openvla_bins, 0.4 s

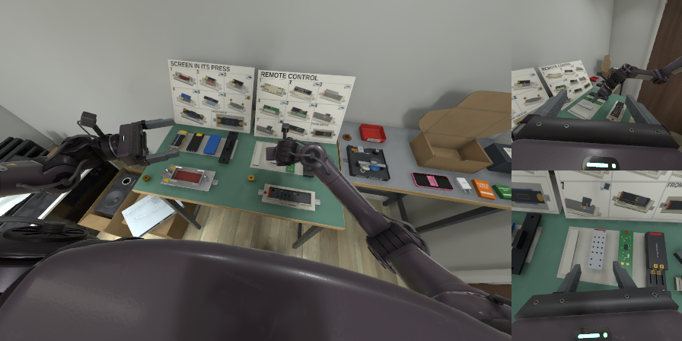R 92 -67 721, -1 -7 100, 100 -2 1, 60. L -233 -93 474, 94 -23 23, 32 81 -48, 110. Base. Camera 663, 0 -54 -84

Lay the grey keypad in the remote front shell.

125 112 147 128 148 160 138 128 128 128 128 128 128 255 128 128 128
